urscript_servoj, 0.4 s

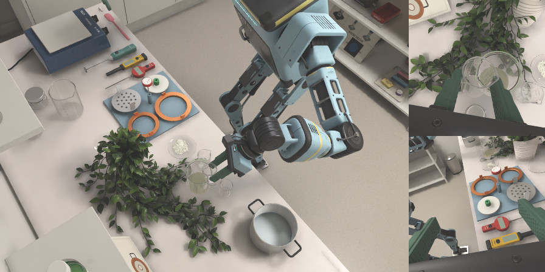R joints 92 41 -29 79 -58 99 -47, 534 -223 1157, -12 89 -44, 99 9 -8, 110. L joints 46 71 4 107 -105 77 -11, 531 485 1055, 66 -15 -73, -40 -90 -18, 40. Torso joints 421. Camera 815 905 2022, -27 -47 -84, -89 45 4
servoj([1.5995, 0.7142, -0.5054, 1.3784, -1.0200, 1.7195, -0.8259]) # right
rq_move(0) # right
servoj([0.7976, 1.2312, 0.0733, 1.8675, -1.8254, 1.3375, -0.2006]) # left
rq_move(162) # left
set_torso([0.421])

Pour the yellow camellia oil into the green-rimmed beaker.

servoj([1.6009, 0.7143, -0.5051, 1.3788, -1.0196, 1.7197, -0.8246]) # right
servoj([0.8741, 1.1571, 0.0693, 1.8482, -1.8715, 1.4424, -0.2903]) # left
rq_move(253) # left
